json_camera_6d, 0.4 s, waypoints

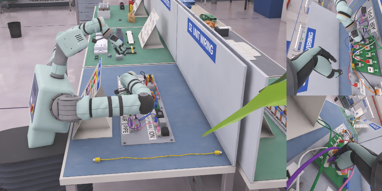R -62 40 1861, 18 88 43, -11 -42 90, 1, tips 11 32 103, 13 53 106, 6 38 53. L -119 -233 1897, 29 69 66, -79 -21 58, 17, tips 12 -19 104, 13 -60 105, 5 -36 62. Base. Camera 1660, -2 -91 -42
{"right": {"position": [-0.062, 0.040, 1.861], "rotation": [-0.977, 0.210, -0.025, -0.112, -0.416, 0.903], "gripper": 0.001, "thumb": [0.011, 0.032, 0.103], "index": [0.013, 0.053, 0.106], "middle": [0.006, 0.038, 0.053]}, "left": {"position": [-0.119, -0.233, 1.897], "rotation": [-0.538, 0.689, -0.486, -0.790, -0.211, 0.576], "gripper": 0.017, "thumb": [0.012, -0.019, 0.104], "index": [0.013, -0.060, 0.105], "middle": [0.005, -0.036, 0.062]}, "base": [0.000, 0.000, 0.000]}

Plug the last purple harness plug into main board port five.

{"right": {"position": [-0.062, 0.049, 1.865], "rotation": [-0.983, 0.182, 0.033, -0.046, -0.413, 0.909], "gripper": 0.000, "thumb": [0.017, 0.063, 0.086], "index": [0.020, 0.018, 0.086], "middle": [0.006, 0.038, 0.053]}, "left": {"position": [-0.119, -0.233, 1.897], "rotation": [-0.538, 0.690, -0.485, -0.790, -0.212, 0.575], "gripper": 0.017, "thumb": [0.013, -0.018, 0.104], "index": [0.013, -0.061, 0.105], "middle": [0.005, -0.037, 0.062]}, "base": [0.000, 0.000, 0.000]}
